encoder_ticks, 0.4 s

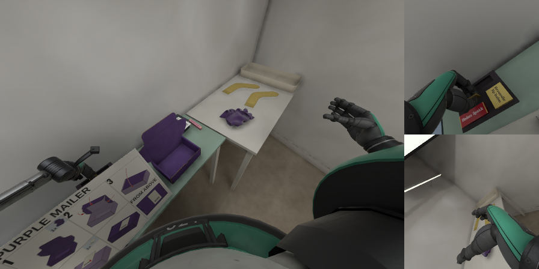R joints -27 7 63 121 96 -45 32, 313 -519 425, 86 51 1, 51 -86 -2, 96, tips 15 -12 123, 21 106 124, 4 106 125, -13 107 122, -28 104 102. L joints 22 68 -51 101 32 -60 81, 427 392 127, -10 -8 -99, -79 -60 13, 0, tips 15 -38 124, 23 -52 126, 5 -52 125, -10 -42 56, -22 -41 51. Torso joints 451. Base. Camera 76 -18 707, 63 -16 -76, -24 -97 0
1735,2132,2762,3428,3145,1532,2416,96,15,-12,123,21,106,124,4,106,125,-13,107,122,-28,104,102,2302,2819,1470,3193,2409,1362,2964,0,15,-38,124,23,-52,126,5,-52,125,-10,-42,56,-22,-41,51,451,0,0,2048

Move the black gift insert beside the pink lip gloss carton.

1735,2132,2762,3427,3146,1532,2416,96,15,-12,123,21,106,124,4,106,125,-13,107,122,-28,104,102,2314,2826,1478,3217,2424,1340,2952,0,17,-57,116,21,-41,121,5,-42,120,-11,-43,56,-21,-41,51,451,0,0,2048
